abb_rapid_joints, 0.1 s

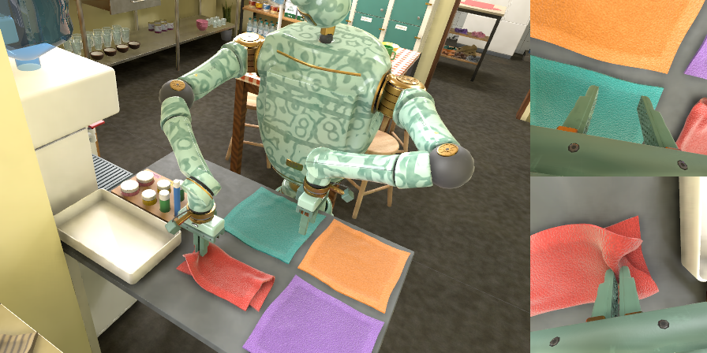R joints 90 12 -106 68 112 -82 81, 557 -64 51, 0 1 -100, -1 -100 -1, 4. L joints 101 37 -118 131 -132 82 -16, 340 139 91, 0 0 -100, 100 -1 0, 49. Torso joints 280. Base. Camera 1133 364 816, -74 -35 -58, -49 86 11
T_ROB_R: MoveAbsJ [90.4,11.9,-106.1,67.7,112.2,-82.4,81.5], vmax, fine, tool0;
T_ROB_R: g_MoveTo 4.5;
T_ROB_L: MoveAbsJ [101.0,36.6,-117.8,131.2,-131.8,82.1,-16.0], vmax, fine, tool0;
T_ROB_L: g_MoveTo 49.2;
Set_torso [279.8];
Set_base [0.0,0.0,0.0];

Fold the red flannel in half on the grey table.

T_ROB_R: MoveAbsJ [90.1,11.9,-106.0,67.2,112.0,-82.2,81.1], vmax, fine, tool0;
T_ROB_R: g_MoveTo 0.0;
